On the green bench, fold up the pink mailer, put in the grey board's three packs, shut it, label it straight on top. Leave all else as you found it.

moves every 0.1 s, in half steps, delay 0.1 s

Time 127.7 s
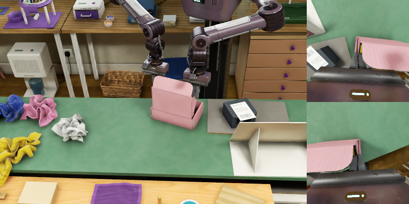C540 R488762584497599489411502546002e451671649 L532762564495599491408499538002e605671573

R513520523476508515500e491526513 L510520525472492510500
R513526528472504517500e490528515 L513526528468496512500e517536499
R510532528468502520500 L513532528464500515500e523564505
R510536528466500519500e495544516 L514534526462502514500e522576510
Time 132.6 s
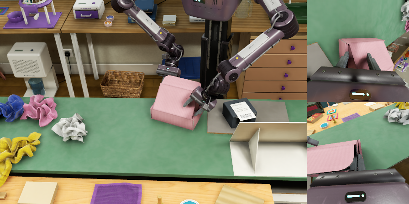C540 R494778595465558426411505546002e454681647 L526779562447581525426442534055e619680574

R498506503506496502512
R497506505508494503500
R495504504508494503500
R498502506506496502500
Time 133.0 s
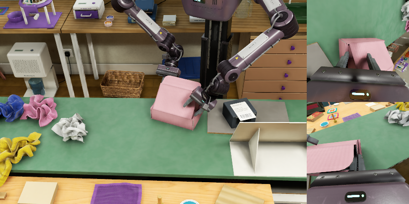C540 R494779596465558426410502544002e454680646 L526779562448581525426442534055e619680574

R507490522504498501500
R517472540504498498500
R534454551507498486500
R550444552510498471500
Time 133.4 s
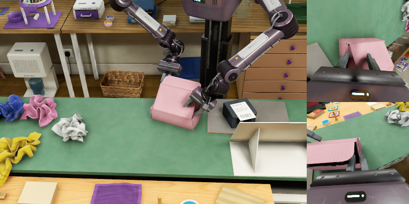C540 R497775602467561427409502542014e452680649 L526780562448581525426442534055e619680574

R563442542510492463500
R574448525508486462500e460512575
R583466490503476471500e490492515
R587484462494466480500e518468459
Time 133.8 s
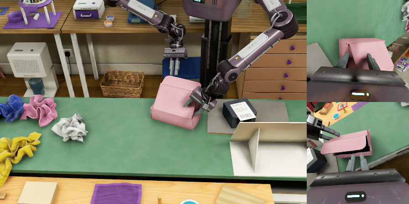C540 R514762608494571430409525533014e441680664 L526780562448582525426442534055e619681574

R592490448491464485500e523490458
R588492450493466486500e513526484
R571488461494476487500e509536494
R549488473498490492500e509530489
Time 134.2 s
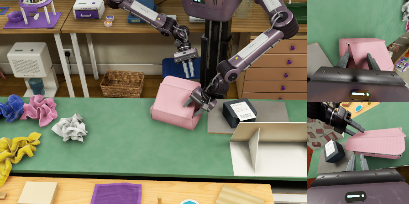C540 R531760598517567428407536511014e445680659 L526780562448582525426442534055e619680574

R527492484501496496500
hold
R500500500
hold
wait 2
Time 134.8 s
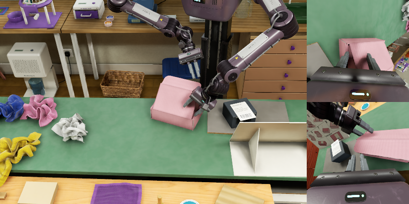C540 R536759595521566428408538508014e446684657 L526780562448582525426442534055e619680574

hold
R498502499
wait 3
R496502495
R492504487500502500500
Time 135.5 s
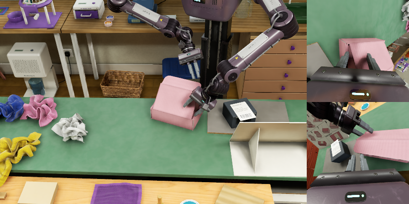C540 R536759595521566428408538508014e446684657 L526780562448582525426442534055e619680574

R491506485
R493508488
R496512492501500498500
R496520492507502497500
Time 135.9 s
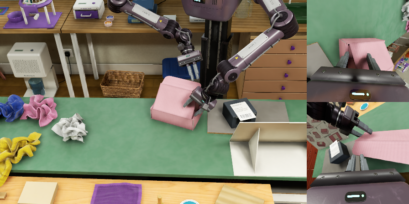C540 R535761593521567429408539509014e446685657 L526780562448582525426442534055e619681574

R496526492508502496500
R497530491507500497500e506508494
R495534489504500498500e509506489 L504516505
R494534487504500498500
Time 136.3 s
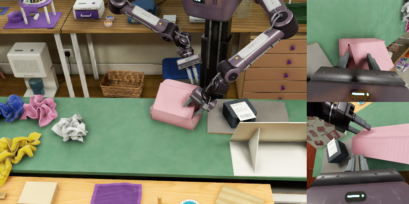C540 R535766593523570432409540511014e447687657 L526779561448581525426442534055e619680574

R493530486507500497500
R493526486511500495500
R493524486514500493500
R493522486518500490500
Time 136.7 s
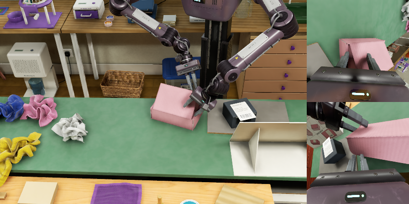C540 R534773590525573436410542514014e448689656 L526780561448582525426442534054e619681574

R493520486522500488500
R493518486524500489500
R493514486523500491500e507492486
R493510488520500492500e511492483
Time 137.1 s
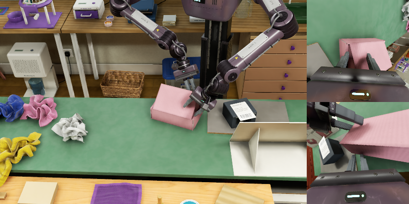C540 R532777587532581450414547522014e449689655 L526780562448582524426443535054e619680574

R496506492512500493500
hold
hold
R497506493503500499500 L501514506493502488500
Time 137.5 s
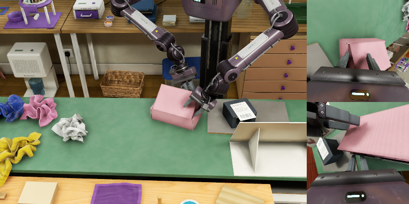C540 R532778586535583456416549525014e450688654 L526780562448582524426443535054e619680574

R495512489 L501516506489502476500
R496514492503500499500 L501518506488500471500
R498516499 L501520506485500471500
R501510503 L502520504485500471500
